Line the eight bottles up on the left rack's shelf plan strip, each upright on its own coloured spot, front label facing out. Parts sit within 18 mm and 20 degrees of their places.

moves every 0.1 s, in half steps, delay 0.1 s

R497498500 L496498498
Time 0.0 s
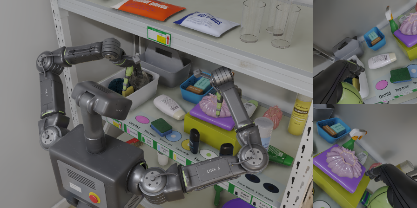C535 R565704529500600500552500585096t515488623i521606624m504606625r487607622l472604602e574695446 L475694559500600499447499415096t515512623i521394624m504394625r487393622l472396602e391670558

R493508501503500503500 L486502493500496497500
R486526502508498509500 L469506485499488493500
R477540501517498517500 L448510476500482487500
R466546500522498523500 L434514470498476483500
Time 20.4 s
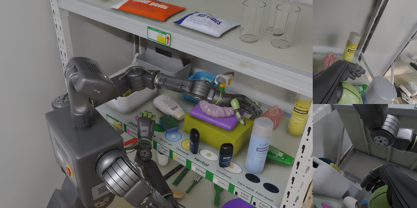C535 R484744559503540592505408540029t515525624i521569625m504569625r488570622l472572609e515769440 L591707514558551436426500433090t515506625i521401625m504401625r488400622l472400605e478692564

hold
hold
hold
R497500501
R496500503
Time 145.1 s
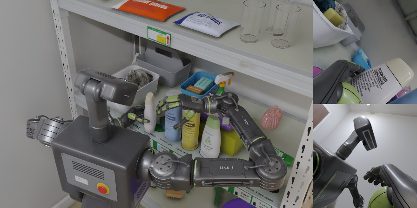C535 R509691492424564494436423495080t515499624i521594626m504594626r488594622l473593608e584695431 L491746573598489486486499401096t515512623i521395624m504394625r488394622l473398603e367743545

Ll499498499
hold
hold
hold
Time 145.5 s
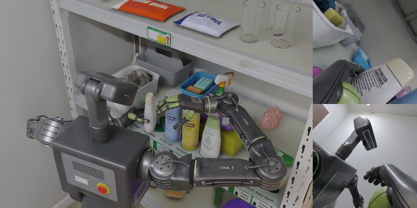C535 R509691492424564494436423495080t515499624i521594626m504594626r488594622l473593608e584695431 L491746573598489486486499401096t515512623i521395624m504394625r488394622l472396602e367743545

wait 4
R494490509506504508500i500501500m500501500r500501500l499502499 L481488501
R489480522511510517500t500506500i500496500m500495500r500495500l500495502 L462478504
R482470534514514524500t500511500i500490500m500490500r500491500l500494502 L444468507500502500500
R479464541517518529500t500505500m500495500r500495500l500495501 L434462506498506501500
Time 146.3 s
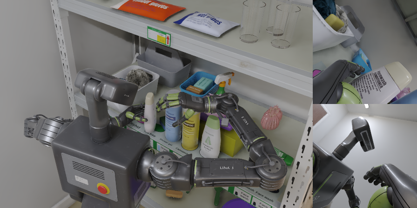C535 R507689496419558501442419493074t516502624i521591626m504591626r488592622l473590609e584696432 L486743574598489486486499401096t515512623i521395624m504394625r488394622l472396602e361739543

R479460551521524531500t499505500i500498500m500495500r500495500 L430470497491512508500
R481458557524528532500t499500500i500502500m500499500 L434484485484518516500
R482460563524532532500t500511500i500497500m500497500r500497500 L448498480484516518500
R486462568522536529500t500502500i500498500 L464508483487512516500
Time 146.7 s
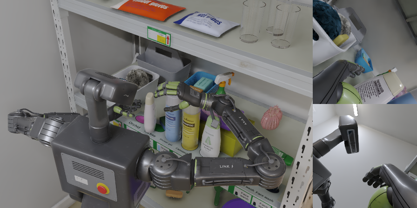C535 R502679508410536524461409488063t515508624i521587626m504585626r488585622l473586609e585698436 L472739573597496477477490403096t515512623i521395624m504394625r488394622l472396602e348725537

R486466572519540524500i500498500 L483506490492506510500
R486470575516546520500
R485480581511548512500t500498500
R483492584504550502500e498520550
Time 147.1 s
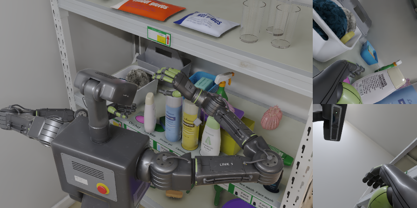C535 R500672526417516554473405487058t515511624i520584626m504584626r488585622l473587609e585702444 L468740571596501474474484405096t515512623i521395624m504394625r488394622l472396602e346722536

R481504586494546492500
R479518582484540484500
R480532581475534478500
R482542577470530474500
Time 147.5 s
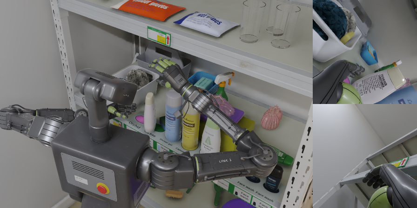C535 R497673543437523574465406500059t515510624i521584626m504584626r488585622l473587609e584705454 L468740571596501474474484405096t515512623i521395624m504394625r488394622l472396602e346722536

R488546571466526472500e481492568
R491548564464522472500e482468558
R491550557463518470500e480444552
R492546549464514469500
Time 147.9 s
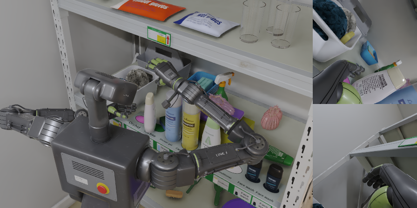C535 R494687561461556573448421533059t515510624i521584626m504584626r488584622l473587609e579700471 L468740571596501474474484405096t515512623i521395624m504394625r488394622l472396602e346722536

R495546539465508466500
R497542531464502464500
R498540526464494464500
R498536518465488466500
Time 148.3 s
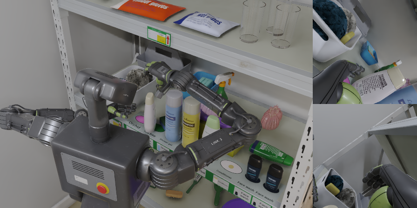C535 R494698569482581555433449553059t515510624i521584626m504584626r488584622l473587609e573688481 L468740571596500474474484405096t515512623i521395624m504394625r488394622l472396602e346722536

R496534512466482468500
R496528508468476471500 L501498497
R492524503472468473500
R492520498475464478500
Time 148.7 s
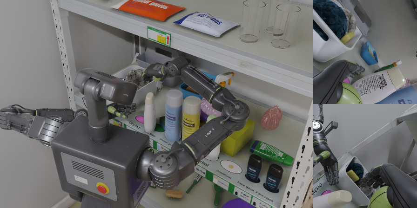C535 R493706571495594534418477552059t515510624i521584626m504584626r488584622l473587609e566684489 L468740571596500474474484405096t515512623i521395624m504394625r488394622l472396602e346722536

R491516494479462483500
R492512491481464486500
R493506493486470490500
R494502495491476494500
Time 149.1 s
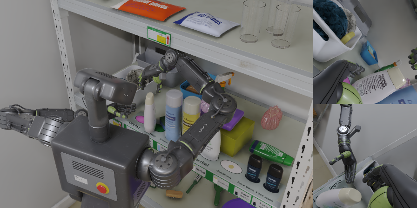C535 R491710570502599516404497527059t515510624i521584626m504584626r488584622l473587609e555685501 L468740571596500474474484405096t515512623i521395624m504394625r488394622l472396602e346722536

R497500495
R501498494499496498500
hold
hold
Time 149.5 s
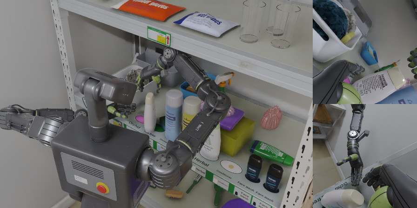C535 R491710570503599514402500519059t515510624i521584626m504584626r488584622l473587609e554685502 L468740571596500474474484405096t515512623i521395624m504394625r488394622l472396602e346722536

hold
hold
L503498498
R503498498 L505498497
hold
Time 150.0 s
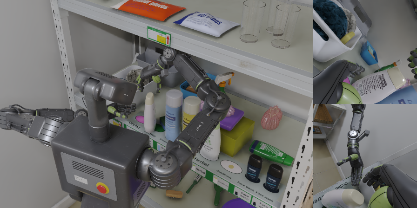C535 R491710570503599514402500519059t515510624i521584626m504584626r488584622l473587609e553685502 L468740571596500474474484405096t515512623i521395624m504394625r488394622l472396602e346722537

hold
hold
R501502494
R501516497e503502498
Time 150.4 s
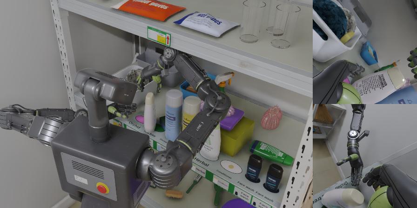C535 R491711570503599514402500519059t515510624i521584626m504584626r488584622l473587609e554685502 L469740571596500474474484405096t515512623i521395624m504394625r488394622l472396602e346722537

R501532502500502500500
R502544503
R502548503500502500500t500502500i500498500m500498500r500498500l500498500
R501542502501502502500t501509499i500497499m500497499
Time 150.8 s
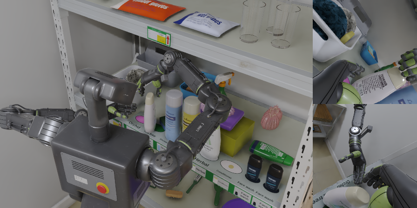C535 R491719571503599513402500520058t515510624i520584626m504583626r488584622l473586609e555689502 L469740571596500474474484405096t515512623i521395624m504394625r488394622l472396602e346722537

R501534502501502502500t500504500m500495500r500496500l500496500
R502522499500502500500t500501500i501500500m500499500r500496500l500496500
R501512497t500511499i500494500m500496500
R501504497t500501500i500497500m500499500
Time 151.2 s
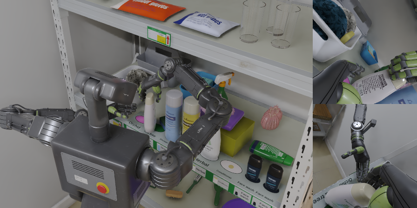C535 R491725571503599514402500522048t515517624i521580625m504579625r488580622l473581609e556692502 L469740571596500474474484405096t515512623i521395624m504394625r488394622l472396602e346722537

Rt501511498i500493499m500495499
Rt500503501i500495500m500494500r500494500l500495500
Rt500509500i500489500m500488500r500488500l500489500
Rt499506501i500502500m500489500r500488500l500489500
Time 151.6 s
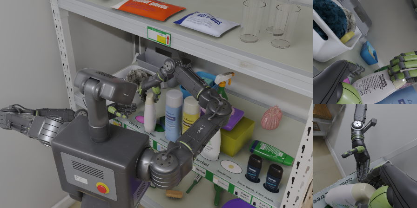C535 R491725572503599514402500522034t516524624i521572625m504573626r488573622l473575609e556692502 L469740571596500474474484405096t515512623i521395624m504394625r488394622l472396602e346722537

Rt500509498i500497499m500500499r500497500l500497500
Rt502523492i500491497m501498497r500501500
Rt503532487i500483496m501493496
Rt503529489m501490497r500495499
